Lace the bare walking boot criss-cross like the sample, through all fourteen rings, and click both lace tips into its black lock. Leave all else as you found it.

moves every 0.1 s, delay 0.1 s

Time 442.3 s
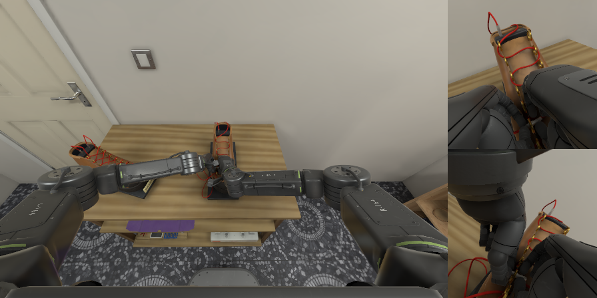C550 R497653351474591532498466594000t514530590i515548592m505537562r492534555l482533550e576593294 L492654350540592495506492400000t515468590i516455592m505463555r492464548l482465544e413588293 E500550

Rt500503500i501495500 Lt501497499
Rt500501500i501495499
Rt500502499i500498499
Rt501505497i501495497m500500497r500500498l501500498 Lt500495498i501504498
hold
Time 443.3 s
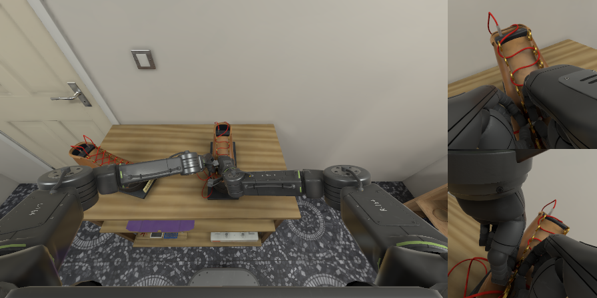C550 R497653351474591532498466594000t514531591i516544592m505537557r492534552l482533547e576593294 L492654350540592495506492400000t515468591i516455592m505463555r492464548l482465544e413588293 E500550

Rr500501499l500501499 Lt500498499i500502499
Rm500500501 Lt500500499i500501500
Lt500501500i500499500
Lt500502500i500498500
Lt500503500i500497499
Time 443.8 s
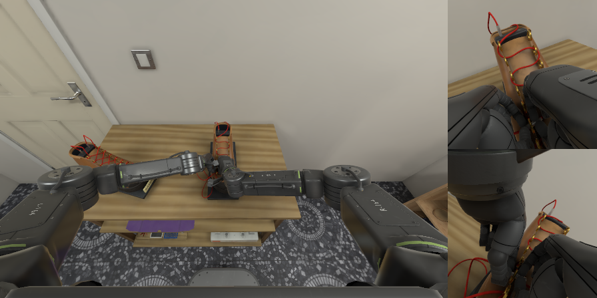C550 R497653351474591532498466594000t514531590i516544592m506537557r492535551l482534546e576593294 L492654350540592495506492400000t515469591i516455592m505463555r492464548l482465544e413588293 E500550

Lt500503500i500497500
Lt500505500i499493500m500500503r500501502l500500501
Lt500502500i499495500m500500505r500502503l500500503
Lm500500505r500502503l500501503
Lm500500504r500502503
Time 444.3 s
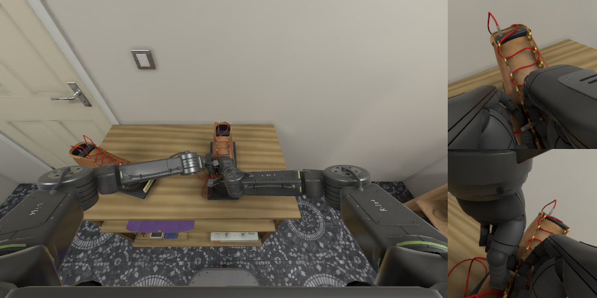C550 R497653351474591532498466594000t514531590i516544592m506537557r492535551l482534546e576593294 L492654350540592495506492400006t515474591i515448592m505463558r492466551l482466545e413588293 E500550

Lm500500503r500500502l501502503
Lr500499504l501501503
Lr500500502l500500501
Lr500500502l500500501
Ll500500501
hold
R502499498e499497503 L499498499
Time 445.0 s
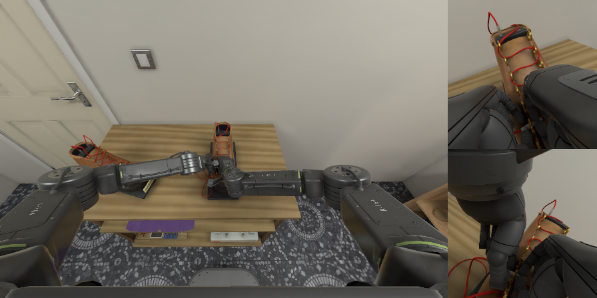C550 R497653351474591532498466594000t514531590i516544592m506537557r492535551l482534546e576593294 L492654350540592495506492400006t515474591i515447592m505463562r492467555l482467550e413588293 E500550

R504499498500501499500 L498496499
R508498498501502499500 L495492500498500500500
R510498499 L493489501495500500500
R512497499501502500500 L491488503491500500500
R512497499500502500500 L491488504487500500500
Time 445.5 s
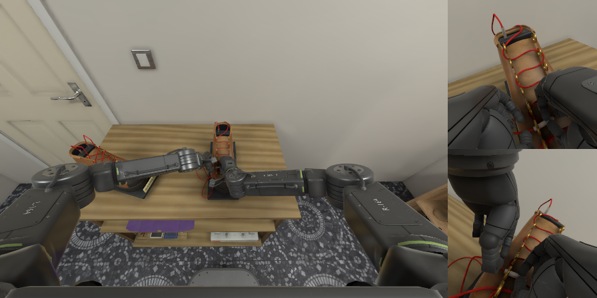C550 R499652350475591533499466594000t514531590i516544592m506537557r492535551l482534546e578592294 L490651350540591492506489401006t515474591i515447592m505463562r492467555l482467550e412586293 E500550

R511497499 L492489504486500500500
R509497499500501500500 L494491504488500500500
L496494502492500500500
R502498499
hold
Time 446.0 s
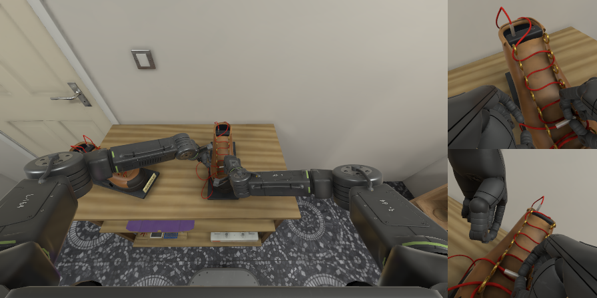C550 R503651350475591534501466594000t514531590i516544592m506537557r492535551l482534546e581591293 L487647352540589476506472404006t515474591i515447592m505463562r492467555l482467550e412580296 E500550

hold
hold
R502499498500499501500 L499497499500500499500
R505499497500497501500 L497495498
R507498497500497500500 L496494498500500498500
R508497497499497498500 L495494498501500498500
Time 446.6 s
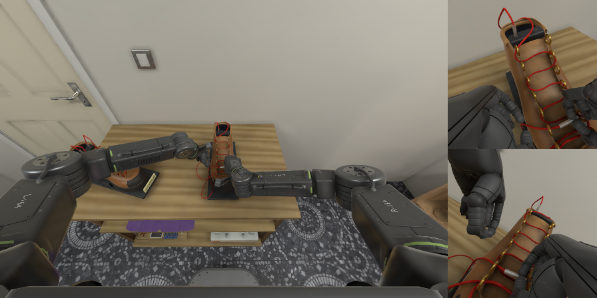C550 R504651350474591533499466594000t514531590i516544592m506537557r492535551l482534546e582591293 L486646352541588476506471404006t515474591i515447592m505463562r492467555l482467550e411580296 E500550

R507495497499498496500 L494493498501500497500
R507494498499500493500 L493491498500500497500
R507493498499501490500t500504499e497489508 L493490498500500497500
R506491498499502488500e494488510 L492489498500500497500
R506488498499502485500m500500499e492486511 L493488498500502496500
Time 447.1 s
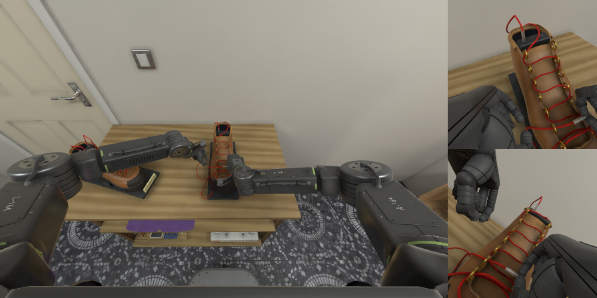C550 R507649349483593531495468594000t515531590i516544592m506537557r492535551l482534546e584588294 L483643351544586476504471404006t515474591i515447592m505463562r492467555l482467550e408578294 E500550

R507485498499502483500e491485512 L493487499500502495500
R508481500498501481500e491481513 L493486499500503495500e491491497
R511476502498499481500m500500501e494477513 L493485499500503495500
R515470505498496481500 L495483500500504495500
R520464507499493481500 L496481501500506494500
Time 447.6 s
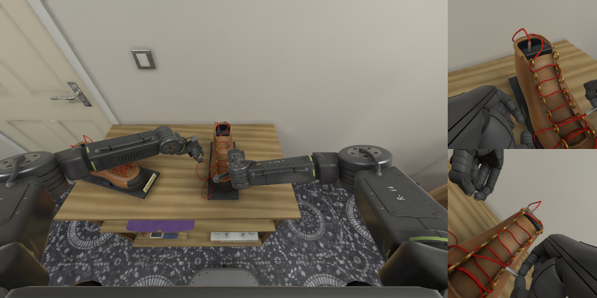C550 R512641349508595529488472595000t515532591i516544592m506537557r492535551l482534546e581580299 L481637351549583474499471404006t515474591i515447592m505463562r492467555l482467550e403575292 E500550

R525458509501489483500 L497479502501507494500
R528453510502487485500m500500499e526460499 L497479502501507494500
R530449511504485489500e530457494 L498479502501507493500
R531446511505485491500 L498478502500508493500
R532445512506485493500t500504498r500500499 L498477503500508493500
